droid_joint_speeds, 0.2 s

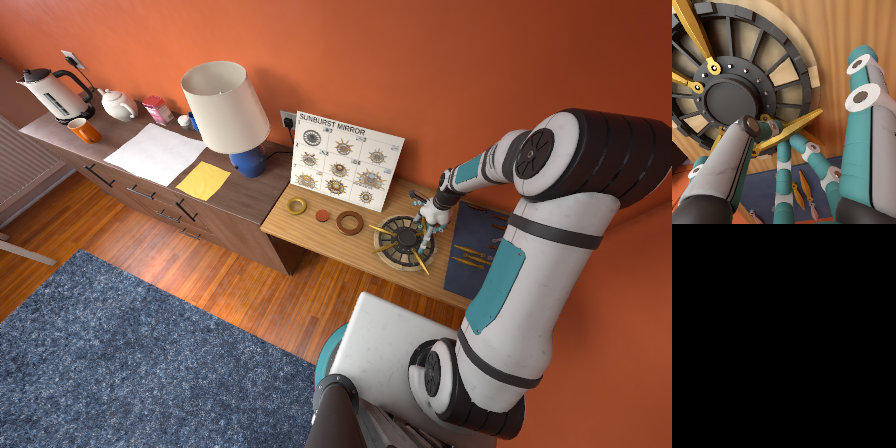R joints -10 35 113 0 33 80, 535 80 62, -1 -1 -100, 35 -94 0, 15, tips 0 -16 147, 102 -33 138, 9 13 146, -9 13 147, -102 -33 138. Torso joints 710. Base. Camera 4 214 830, 46 20 -87, 40 -91 0

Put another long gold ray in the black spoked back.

[-0.28, 0.34, -0.58, -0.05, 0.23, 1.38, 1.00, 0.000, 0.000, 0.000, 0.000, 0.000, 0.000, 0.000, 0.000, 0.000, 0.000, 0.000, 0.000, 0.000, 0.000, 0.000, 0.000, 0.000, 0.000, 0.00]
